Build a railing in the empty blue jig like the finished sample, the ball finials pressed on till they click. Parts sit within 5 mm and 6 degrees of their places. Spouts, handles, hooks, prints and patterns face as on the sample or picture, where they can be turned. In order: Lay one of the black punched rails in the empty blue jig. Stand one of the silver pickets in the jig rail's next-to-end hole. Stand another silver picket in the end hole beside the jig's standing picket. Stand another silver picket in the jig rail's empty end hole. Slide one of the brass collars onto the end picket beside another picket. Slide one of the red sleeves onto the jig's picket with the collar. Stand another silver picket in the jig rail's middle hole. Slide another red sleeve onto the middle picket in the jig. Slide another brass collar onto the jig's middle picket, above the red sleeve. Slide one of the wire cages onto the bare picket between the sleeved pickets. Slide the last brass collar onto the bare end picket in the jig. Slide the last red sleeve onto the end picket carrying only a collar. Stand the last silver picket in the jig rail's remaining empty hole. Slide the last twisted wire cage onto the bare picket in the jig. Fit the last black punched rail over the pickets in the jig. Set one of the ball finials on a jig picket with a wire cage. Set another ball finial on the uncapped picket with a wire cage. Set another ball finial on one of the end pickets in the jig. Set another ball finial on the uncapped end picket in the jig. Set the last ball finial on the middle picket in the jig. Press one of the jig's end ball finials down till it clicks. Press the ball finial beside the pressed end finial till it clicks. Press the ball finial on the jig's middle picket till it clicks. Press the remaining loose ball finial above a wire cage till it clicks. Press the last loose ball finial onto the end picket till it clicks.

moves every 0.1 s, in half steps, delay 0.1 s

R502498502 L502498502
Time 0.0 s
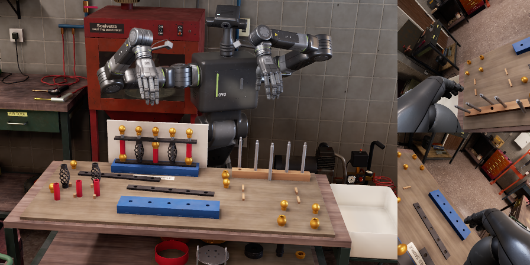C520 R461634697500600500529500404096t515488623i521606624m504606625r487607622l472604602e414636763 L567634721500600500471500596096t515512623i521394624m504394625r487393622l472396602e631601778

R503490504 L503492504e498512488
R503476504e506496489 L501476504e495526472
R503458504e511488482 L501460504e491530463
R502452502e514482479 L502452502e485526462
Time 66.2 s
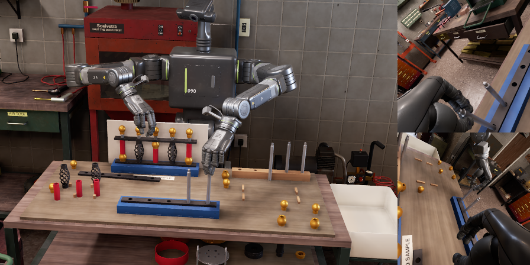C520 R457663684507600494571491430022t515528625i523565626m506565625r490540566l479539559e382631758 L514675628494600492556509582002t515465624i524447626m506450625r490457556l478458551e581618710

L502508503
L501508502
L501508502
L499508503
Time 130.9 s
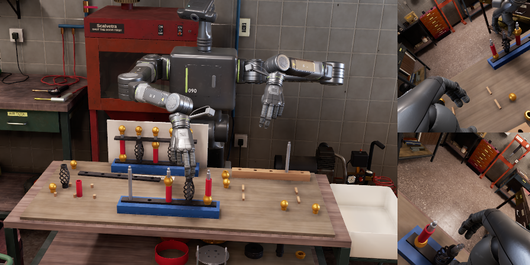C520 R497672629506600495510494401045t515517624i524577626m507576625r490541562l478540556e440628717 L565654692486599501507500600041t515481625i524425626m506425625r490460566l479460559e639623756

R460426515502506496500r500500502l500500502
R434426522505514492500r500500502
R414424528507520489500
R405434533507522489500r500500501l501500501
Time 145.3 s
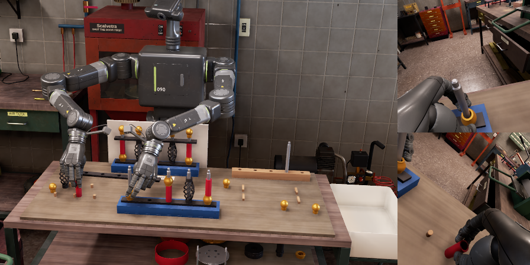C520 R400701654500600495493495400012t514531624i524558626m506559625r490543556l478542551e360640747 L449694632459591491488505599030t515479625i524433626m507433625r489458556l478458551e528640711

L504388502t500503500l501502506e503438493
R503494501 L504388502e503440498
R503480501 L509408506r500500502l500500503e506452499
R504460500 L515426509r500500502l500500502e517464501
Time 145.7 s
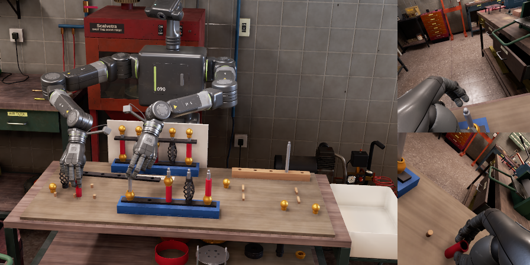C520 R400700654500600495493495400012t514531624i524558626m506559625r490543556l478542551e360640747 L449672633459591491488505599044t515483625i524423626m507424625r490460563l478461557e530629711

R512436497 L542446521499500498500
R524422492e507466489 L569460532501500497500r500500502
R545408481e524458471 L596466544500500496500r500500502l501500501
R561404474 L609474550500500493500
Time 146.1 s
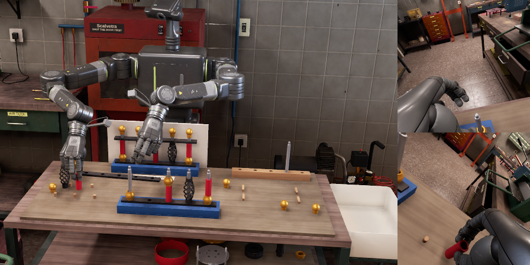C520 R404687652500600495493495400012t514531624i524558626m506559625r490543556l478542551e361634745 L460664637460591490488505599044t515483625i524423626m507424625r490460565l478461559e543624712

R576406467 L617480555499500491500
R580412462 L618484556501500490500
R585418459 L616486557503500489500
R588424457t503512497 L615488556503500489500e601482548
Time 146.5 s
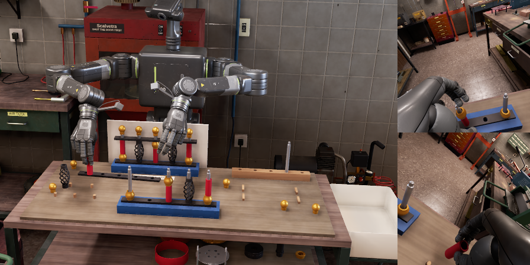C520 R417673646500600495493495400012t514531624i524558626m506559625r490543556l478542551e372627735 L479661646465593490488506599044t515483625i524423626m507424625r490460566l479461559e564622718

R590428456 L616492557503500489500e598480555
R591436457 L618492556502500487500
R584448462 L618494556502500487500
R575460465 L616494557502500487500
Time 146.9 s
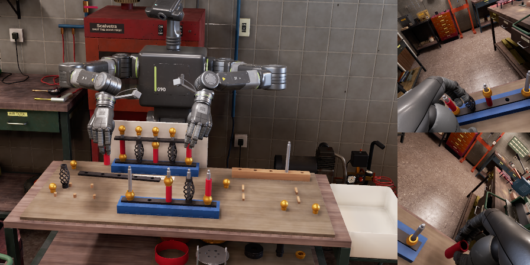C520 R433660637500600495493495400012t515531624i524558626m506559625r490543556l478542551e389621726 L501659656472596490488507599044t515483625i524423626m507424625r490460566l479461559e582620729

R556476472e571486477 L616496557502500487500
R539486480e554486485 L613498557500500486500
R520492490e531492493 L613498557500500486500
R506496499 L610500556500500486500
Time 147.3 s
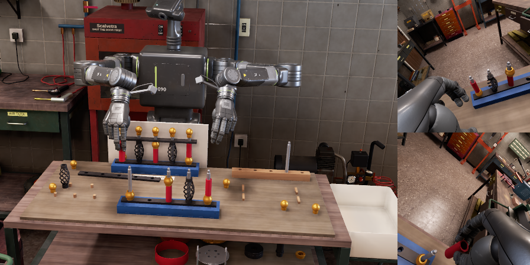C520 R444656631500600495493495400012t515531624i524558626m506559625r490543556l478542551e400619723 L524659667480598490488508599044t515483625i524423626m507424625r490460566l479461559e597621744

L610500556502500487500
L612502555502500487500
L612504555502500487500
L612506555500500488500
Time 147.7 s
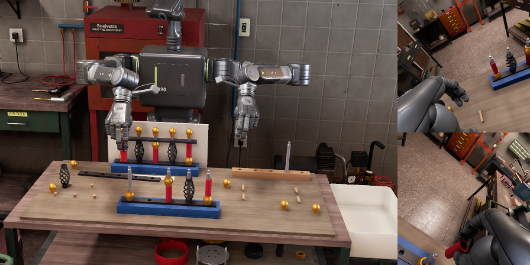C520 R445656631500600495493495400012t515531624i524558626m506559625r490543556l478542551e400619723 L546660677488599491489508599044t515483625i524423626m507424625r490460566l479461559e608625762

L613508557500500488500
L613510557500500488500
L612512555501500490500
L609516554501500490500
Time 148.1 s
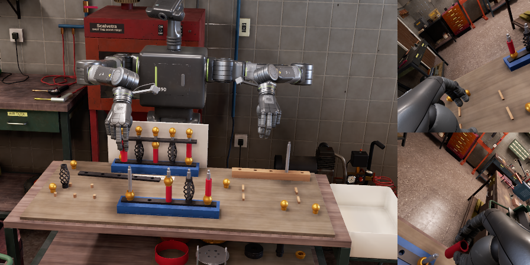C520 R445656631500600495493495400012t515531624i524558626m506559625r490543556l478542551e400619723 L568662687496599490490509599044t515483625i524423626m507424625r490460566l479461559e614630783

L603520551502500492500e504526594
L590524546500500493500e498524579
L566528534e496520561
L543526523e495512538
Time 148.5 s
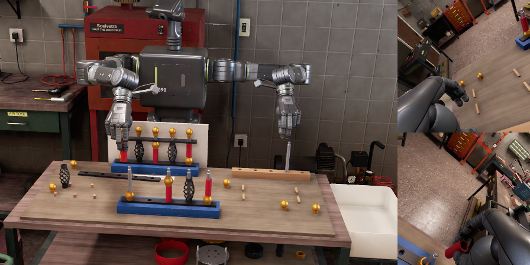C520 R445656631500600495493495400012t515531624i524558626m506559625r490543556l478542551e400619722 L587667696500600491490509599044t515483625i524423626m507424625r490460566l479461559e614635798

Ri498492497 L519516512
hold
L498498501
hold
